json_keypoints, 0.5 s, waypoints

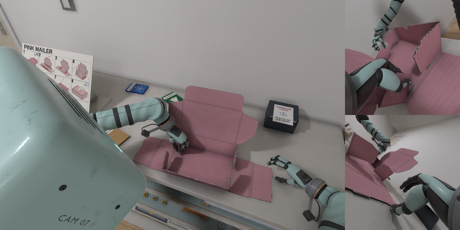R 576 -316 31, 39 59 -71, 40 59 71, 46, tips 13 11 104, 18 69 105, 4 69 105. L 552 29 25, 12 1 -99, 8 100 2, 0, tips 19 -33 103, 17 -42 105, 4 -38 103. Base. Camera 41 -171 691, 68 30 -67, 38 -92 -3
{"right": {"points": [528.9, -386.0, 116.3, 563.2, -335.0, 8.1, 589.3, -296.4, 54.5], "thumb": [12.9, 10.6, 104.3], "index": [17.7, 68.8, 105.3], "middle": [3.6, 69.2, 105.2]}, "left": {"points": [537.8, 28.6, 144.1, 552.8, 39.4, 25.1, 551.2, 19.5, 24.8], "thumb": [19.4, -33.1, 103.2], "index": [17.4, -41.9, 105.3], "middle": [4.1, -37.6, 102.9]}, "base": [0.0, 0.0, 0.000]}

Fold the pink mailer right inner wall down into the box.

{"right": {"points": [528.9, -370.7, 116.2, 562.5, -319.7, 7.6, 588.8, -280.3, 54.9], "thumb": [12.6, 9.8, 104.3], "index": [17.8, 69.2, 105.3], "middle": [3.6, 69.5, 105.2]}, "left": {"points": [517.4, 28.2, 153.8, 548.0, 38.8, 37.8, 546.3, 18.9, 37.3], "thumb": [17.9, -62.6, 86.3], "index": [15.0, -18.4, 91.5], "middle": [3.9, -31.8, 98.0]}}
